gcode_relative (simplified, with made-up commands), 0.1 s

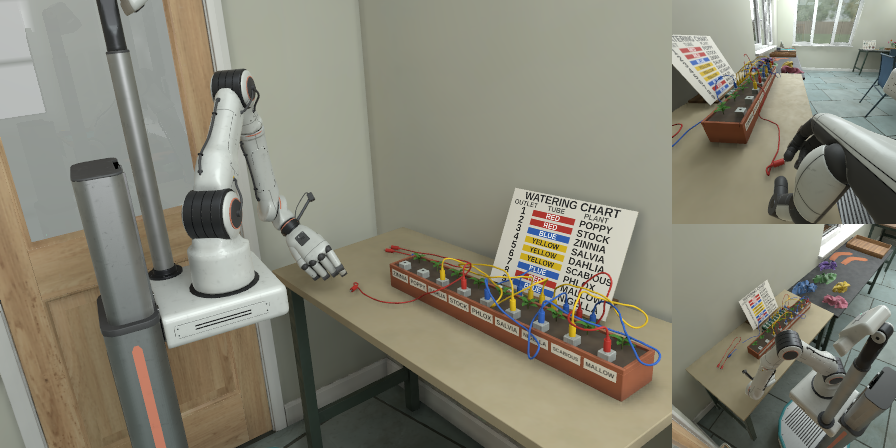R 448 184 852, 54 -5 -84, -8 -100 1, 15, tips 24 41 155, 24 93 156, 9 62 105, -14 57 94, -30 55 85. Base. Camera -164 -1283 1558, 36 87 -33, 90 -41 -10

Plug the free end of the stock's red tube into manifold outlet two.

G91 G1 X1.3 Y0.1 Z2.4 A-0.8 B-1.0 C1.5 S15.3
